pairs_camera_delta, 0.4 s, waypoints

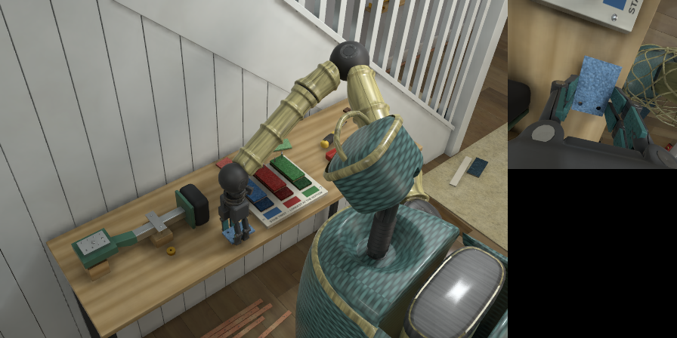R -58 195 1629, 0 74 68, 60 54 -59, 55. Camera 1289, 1 -74 -68

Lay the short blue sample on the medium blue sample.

position x=+23 y=-88 z=+14 rotation rx=-0.2 ry=+22.6 rz=+21.1 grip=-10
